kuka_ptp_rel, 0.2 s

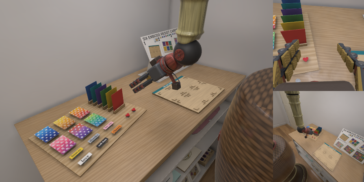R joints 6 10 65 103 0 -48 -8, 568 -58 155, 76 -9 -64, -2 -99 11, 87. Torso joints 412. Base. Camera 118 435 489, 61 -62 -49, -73 -68 -5

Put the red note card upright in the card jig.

PTP_REL {A1 -0.51, A2 4.76, A3 4.86, A4 -5.17, A5 -3.58, A6 -11.46, A7 2.30}
